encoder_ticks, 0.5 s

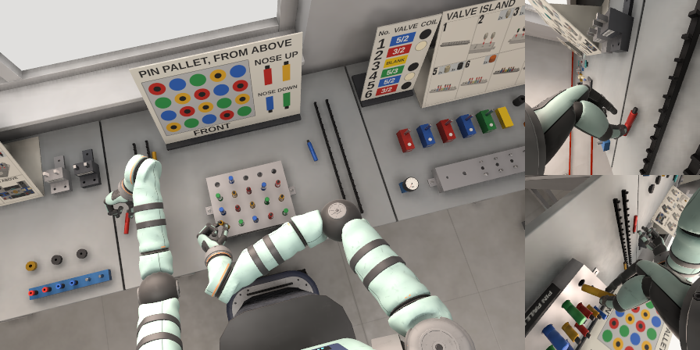R joints 70 4 -87 97 53 -117 64, 388 96 88, 59 -52 -62, 48 84 -24, 2, tips 13 27 105, 13 48 106, 6 37 56. L joints 44 9 5 57 20 -147 116, 490 357 39, -50 12 -86, -24 -97 0, 13, tips 13 -21 105, 13 -57 105, 5 -36 63. Torso joints 328. Base. Camera 240 21 1088, 25 -6 -97, -24 -97 0
2841,2095,1058,3154,2651,719,2778,2,13,27,105,13,48,106,6,37,56,2545,2145,2108,2698,2280,375,3367,13,13,-21,105,13,-57,105,5,-36,63,328,0,0,2048

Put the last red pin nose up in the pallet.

2838,2090,1048,3140,2637,732,2776,0,14,34,103,14,43,104,6,37,56,2546,2152,2100,2673,2285,405,3361,13,12,-21,105,13,-58,105,5,-37,62,328,0,0,2048
